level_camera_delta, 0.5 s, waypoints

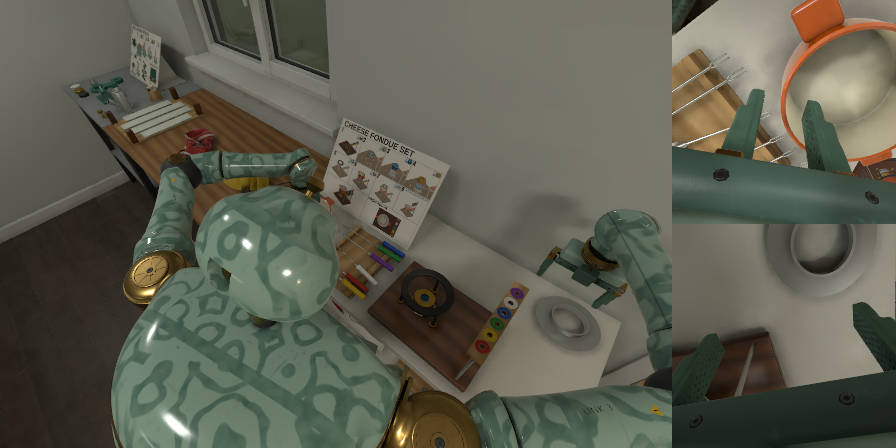R 515 645 364, 5 100 5, 70 0 -71, 110. L -116 709 658, 0 100 -1, -4 1 100, 34. Base. Camera 824, -3 75 67, 100 4 0

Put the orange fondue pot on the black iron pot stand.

R581618494496491505501 L500500500 B500500500
